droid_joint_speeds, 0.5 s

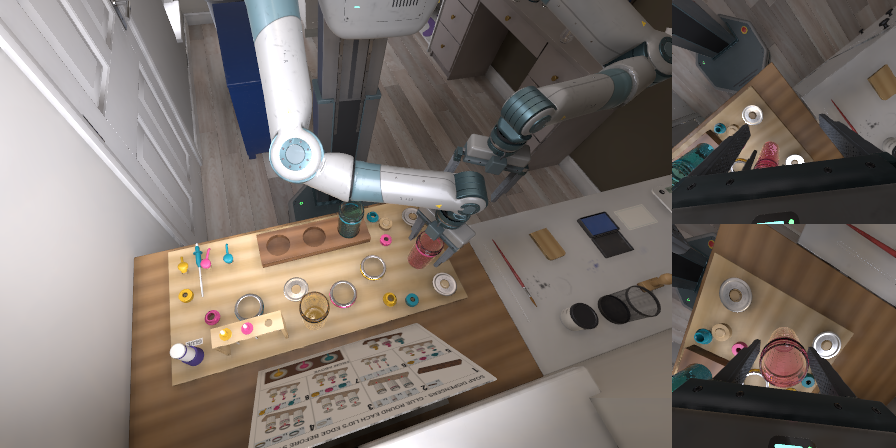R joints 55 4 -80 80 54 -90 -42, 552 75 919, 0 0 -100, 91 42 0, 86. L joints 60 46 -83 126 65 -91 54, 449 200 1020, 0 0 -100, 42 91 0, 128. Torso joints 930. Base. Camera 838 -274 1656, -47 15 -87, 20 98 5

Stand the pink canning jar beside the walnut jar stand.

[0.00, 0.00, 0.00, -0.01, 0.01, 0.00, -0.01, 0.56, 0.00, 0.00, 0.00, 0.00, 0.00, 0.00, 0.00, 0.00, 0.000, 0.000, 0.000, 0.000]
